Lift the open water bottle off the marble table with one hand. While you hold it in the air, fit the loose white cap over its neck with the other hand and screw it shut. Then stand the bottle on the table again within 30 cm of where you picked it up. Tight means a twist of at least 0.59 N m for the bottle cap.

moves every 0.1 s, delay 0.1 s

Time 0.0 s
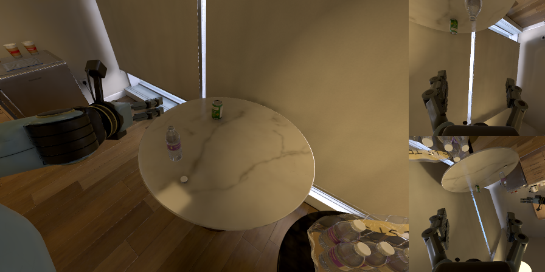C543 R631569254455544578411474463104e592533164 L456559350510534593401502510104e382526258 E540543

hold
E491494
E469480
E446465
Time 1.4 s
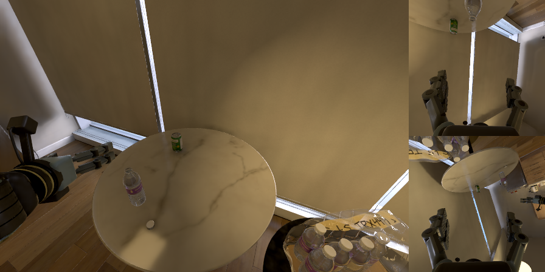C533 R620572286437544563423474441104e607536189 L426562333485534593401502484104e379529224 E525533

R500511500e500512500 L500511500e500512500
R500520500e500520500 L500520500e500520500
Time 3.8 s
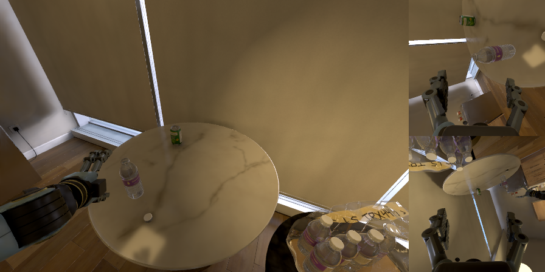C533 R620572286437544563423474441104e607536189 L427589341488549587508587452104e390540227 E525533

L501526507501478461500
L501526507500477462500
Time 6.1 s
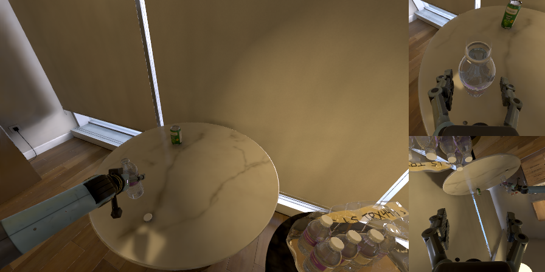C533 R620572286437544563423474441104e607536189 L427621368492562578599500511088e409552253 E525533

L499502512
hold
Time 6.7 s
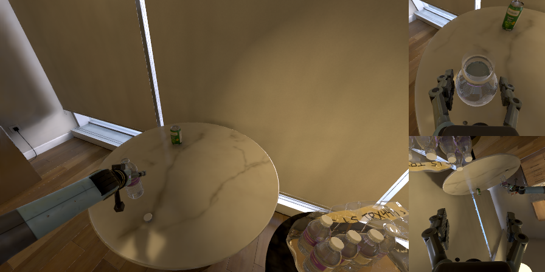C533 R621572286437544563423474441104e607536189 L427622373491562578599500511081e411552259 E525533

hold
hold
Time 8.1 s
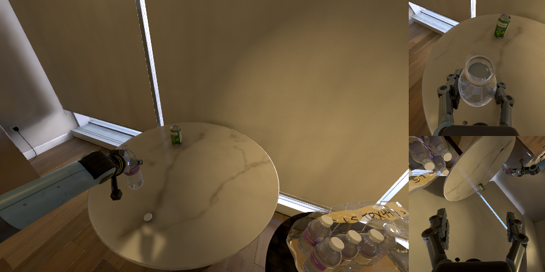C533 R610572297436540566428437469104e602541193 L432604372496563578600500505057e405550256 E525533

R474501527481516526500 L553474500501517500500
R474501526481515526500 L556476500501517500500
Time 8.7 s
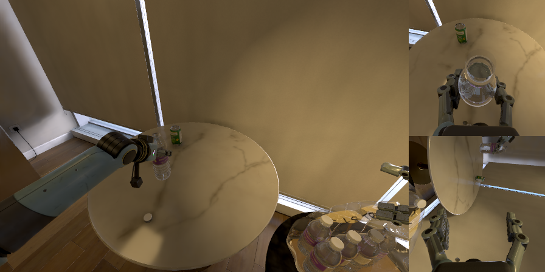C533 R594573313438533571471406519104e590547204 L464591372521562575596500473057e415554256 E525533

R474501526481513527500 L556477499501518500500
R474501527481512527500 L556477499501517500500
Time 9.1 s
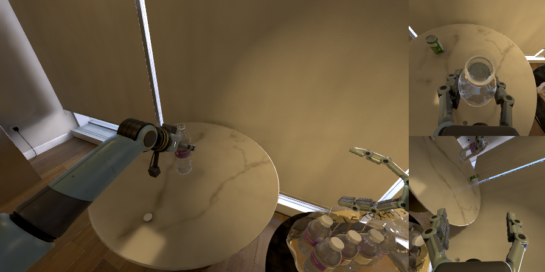C533 R583574324438529573512412545104e581550212 L486584371538563568587501451057e428556260 E525533

R474500526482511528500 L556477498500518499500
R474500526482511528500 L555476498500518499500
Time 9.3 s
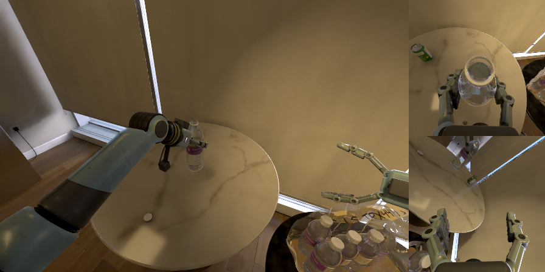C533 R578574330439526575533423554104e577550216 L497580371546563563581500441057e435556262 E525533

R474501526481510528500 L555477498500517499500
R474501526481510528500 L555477498501517499500
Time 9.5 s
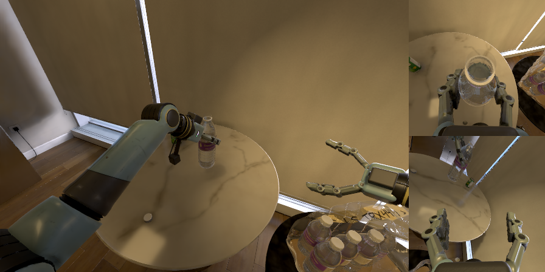C533 R573574335439524576551438560104e573550220 L508576370553563557573500432057e442555266 E525533

R475501526482509528500 L555477498501517499500
R475501525483509528500 L554477497500517500500
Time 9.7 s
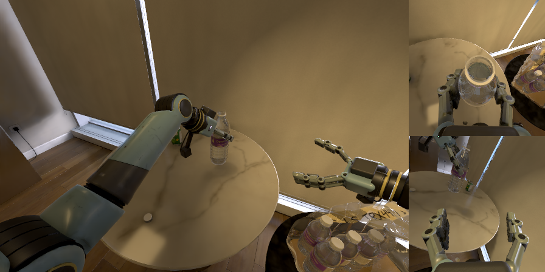C533 R567574341440522577565458563104e569550225 L519572370560562551565500424057e450554269 E525533

R477500524484508526500 L554477497500517500500
R482501518487506520500 L551478497500516499500
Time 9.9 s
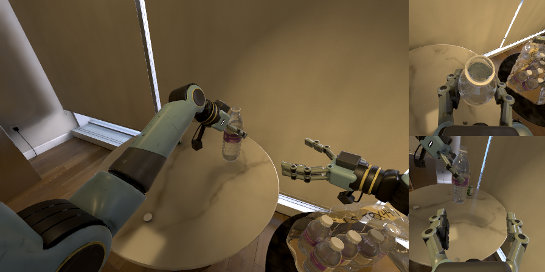C533 R562575346440519578575479563104e566548229 L530568370565563543556500417057e457551273 E525533

R488500512491504514500 L546480497500515499500
R493500505496502507500 L536483498500512500500
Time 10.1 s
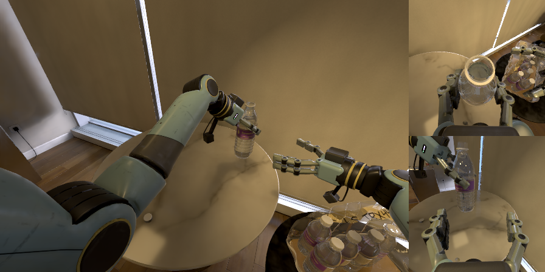C533 R559575350441518579579495561104e564547232 L540564369569562536546500411057e464548278 E525533

R497499502499501503500 L526487498501508500500
R499499499500500500500 L513492498501504499500
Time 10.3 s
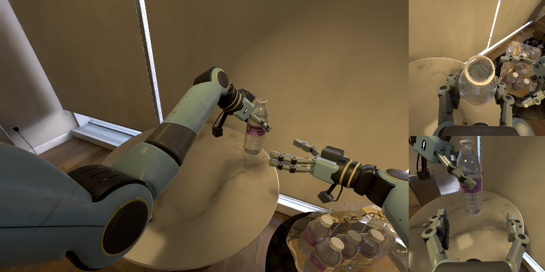C533 R558575351441517579580500560104e563547233 L547562369572563530539500408057e469544281 E525533

R500499499
L499497500500500500500
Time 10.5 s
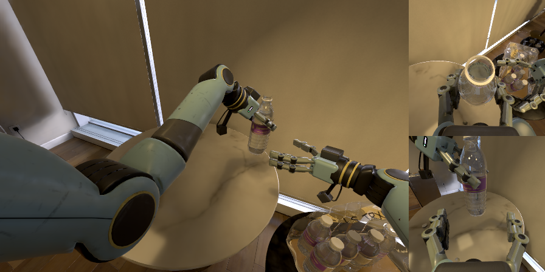C533 R558575351441517579580500560104e562547234 L549561369573562529537500407057e471542283 E525533

L499498500
hold
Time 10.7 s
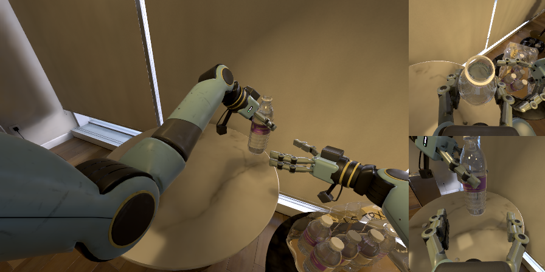C533 R558575351441517579580500560104e563547234 L549560369573562529537500407057e471542283 E525533

R500499499
hold
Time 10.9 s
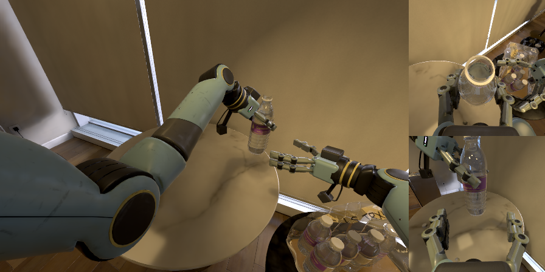C533 R558575351441517579580500560104e563547234 L549561369573562529537500407057e471542283 E525533

L499497499
hold
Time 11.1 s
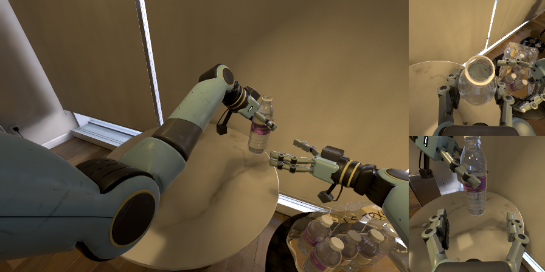C533 R558575351441517579580500560104e563547234 L549561369573562529537500407057e472542283 E525533

hold
hold
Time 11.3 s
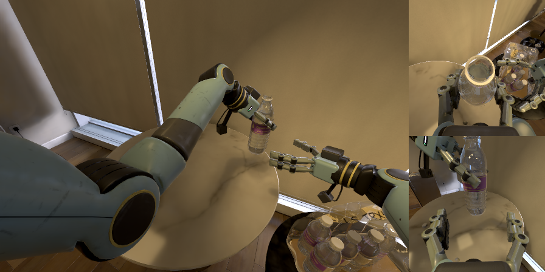C533 R558575351441517579580500560104e563547234 L549560369573562529537500407057e471542283 E525533

hold
hold
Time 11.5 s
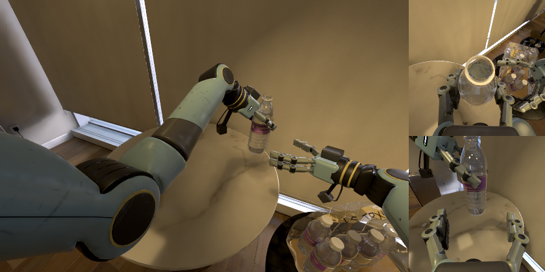C533 R558575351441517579580500560104e563547234 L549560369573562529537500407057e471542283 E525533

hold
R492500508
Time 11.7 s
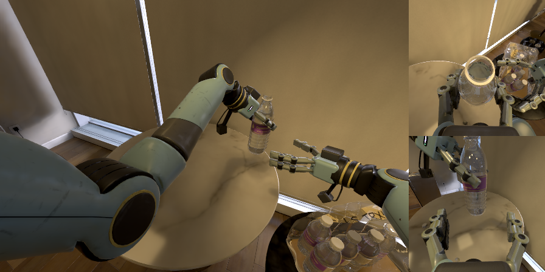C533 R558575351441517579580500560104e563547234 L549560369573562529537500407057e471542283 E525533

R485501517
R476502527
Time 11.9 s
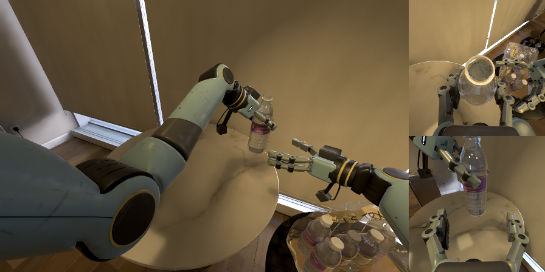C533 R556575353441517579580500560104e562546235 L549560369573562529537500407057e471542283 E525533

R473503532500501500484
R473502531
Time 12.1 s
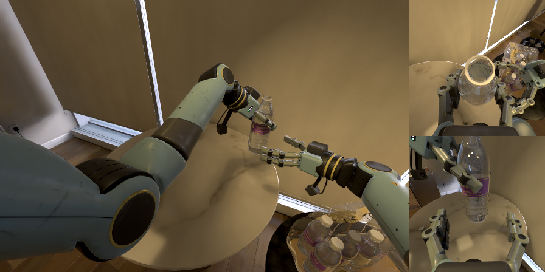C533 R551576359441517579580500560104e561543240 L549560369573562529537500407057e471542283 E525533

R478501527
R483500522
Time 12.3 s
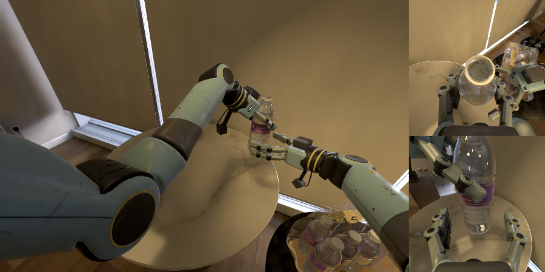C533 R546576365441517579580500560093e560539246 L549560369573562529537500407057e472542283 E525533

R487500519
R492500511
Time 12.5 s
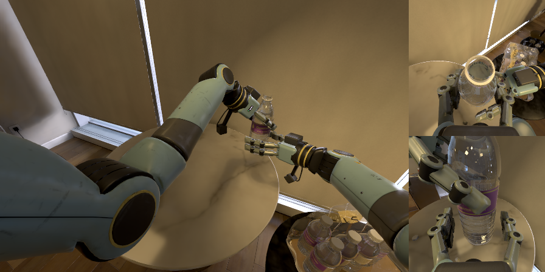C533 R542576369441517579580500560088e560533253 L549560369573562529537500407057e472542283 E525533

hold
hold
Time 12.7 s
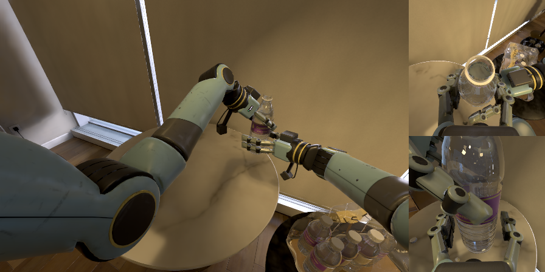C533 R541576371441517579580500560088e561528257 L549560369573562529537500407057e472542282 E525533

R501499499499500500467
hold
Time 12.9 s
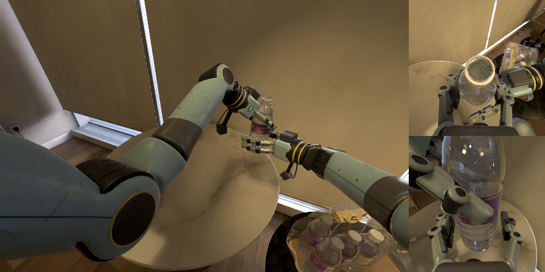C533 R541576371441517579580500560088e561528258 L549560369573562529537500407057e472542283 E525533

R500499500500500500500
L499498499
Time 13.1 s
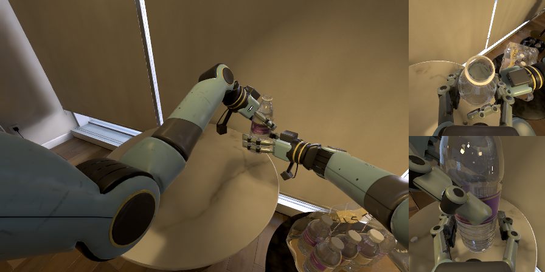C533 R541576371441518579580500560073e561528258 L549560369573562529537500407057e471542283 E525533

hold
L499498498500500500497
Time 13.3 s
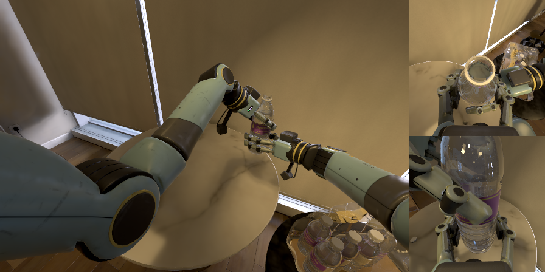C533 R541576371441517579580500560059e561527258 L549560369573562529537500407057e471542283 E525533

hold
hold
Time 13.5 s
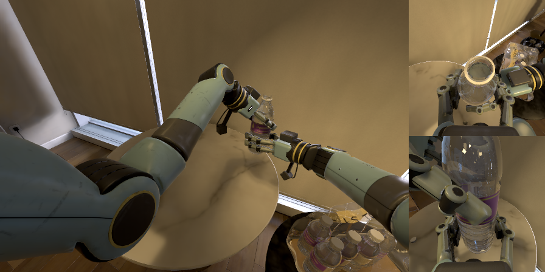C533 R541576371441517579580500560057e561528258 L549560369573562529537500407058e471542283 E525533

hold
hold
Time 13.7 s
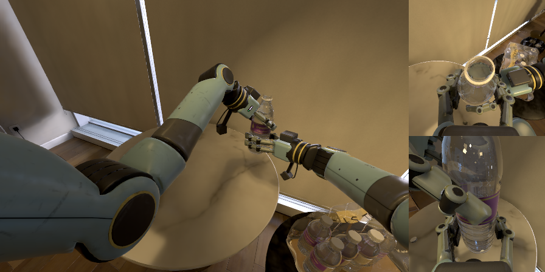C533 R541576371441517579580500560056e561528258 L549560369573562529537500407058e471542283 E525533

R500499499
L500500499500500500520
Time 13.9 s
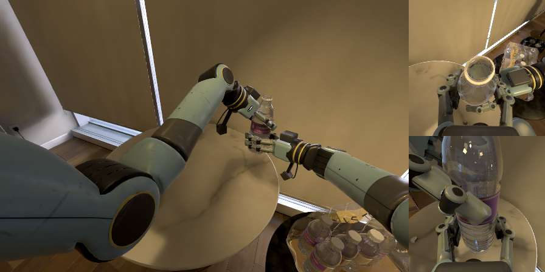C533 R541576371441517579580500560056e561528258 L549560369573562529537500407058e471542283 E525533

hold
hold
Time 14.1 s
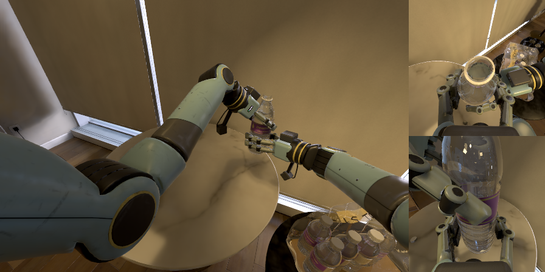C533 R541577371441518579580500560056e561528258 L549560369573562529537500407061e471542283 E525533

hold
hold
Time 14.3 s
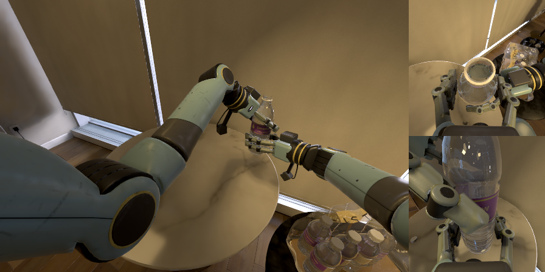C533 R541577371441517579580500560055e561528258 L549560369573562529537500407078e471542283 E525533

hold
L497499498
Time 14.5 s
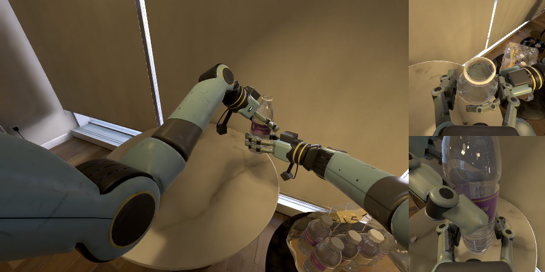C533 R541577371441517579580500560055e561528258 L549560369573562529537500407078e472542283 E525533

L487495494
L475492490499500500500
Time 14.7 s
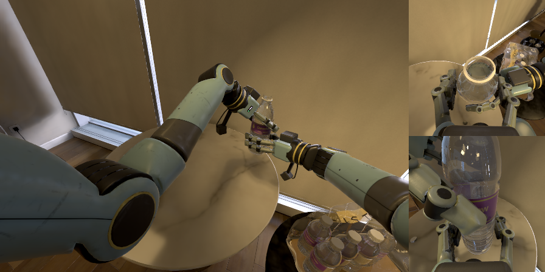C533 R541576371441517579580500560056e561528258 L548560368573562529537500407078e471542282 E525533

L461493485496498500500
L452499482492495501492
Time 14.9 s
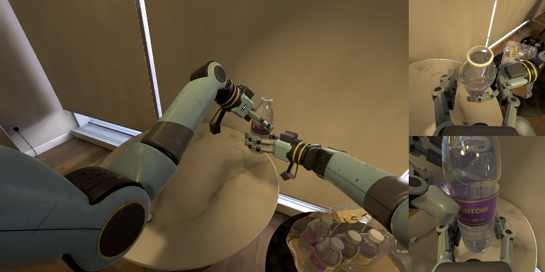C533 R541576371441517579580500560056e561528258 L543558366572563529538500407078e468544281 E525533

L449513482486489502500
L451527485480484503500
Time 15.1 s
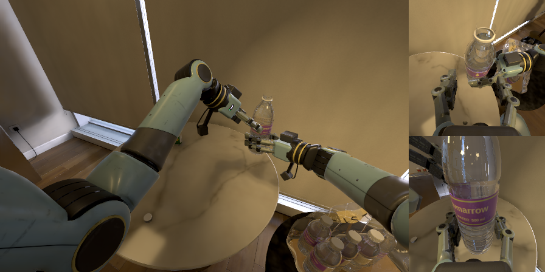C533 R541576371441517579580500560056e561528258 L532559363571565529542494409074e462548279 E525533

L454537487476480504500
L455539487476478505500
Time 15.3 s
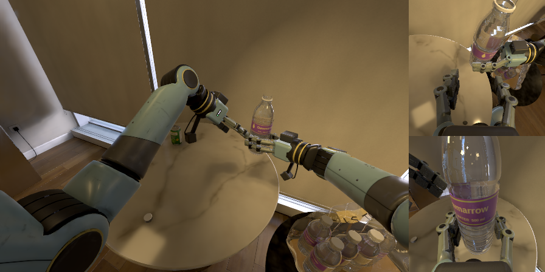C533 R541576371441517579580500560056e561528258 L523565360566570527553482417070e455550277 E525533

L455540487477477505500
L455539488478476506500
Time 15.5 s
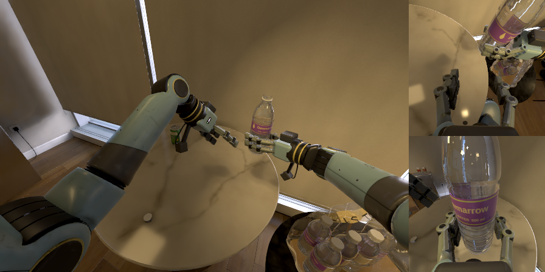C533 R541576371441517579580500560056e561528257 L514573357559577524566471430070e449552275 E525533

L455539488478476506500
L456539488480475507500
